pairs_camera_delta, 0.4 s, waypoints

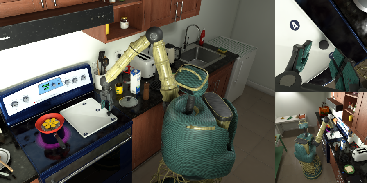R -239 118 1811, -3 83 56, 96 18 -22, 56. Base. Camera 1224, 2 -82 -57

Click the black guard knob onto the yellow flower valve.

position x=+9 y=+6 z=+13 rotation rx=+0.1 ry=+0.2 rz=-0.2 | base forward=+0 left=+0 turn_left=+0.0
